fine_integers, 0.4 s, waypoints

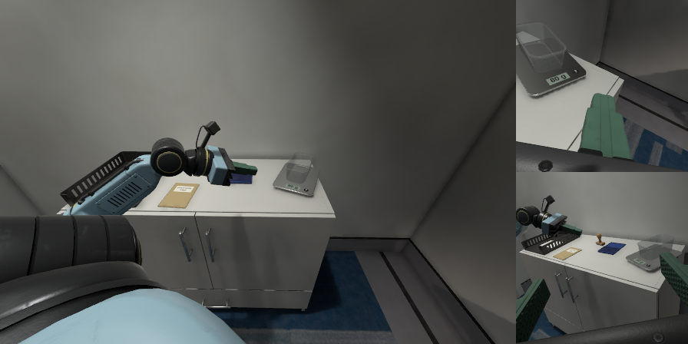R 404 -91 297, 13 99 -7, 99 -13 8, 110. L 368 384 210, 86 -33 -39, -38 -92 -5, 0. Camera 83 64 478, 59 61 -54, 72 -69 0
40392,-9078,29709,-13265,-12562,-13257,11000,36849,38421,21032,24330,-5183,16217,0

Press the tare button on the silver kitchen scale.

40410,-9079,29714,-13256,-12561,-13252,11000,48396,36274,15541,28012,-9464,13418,4
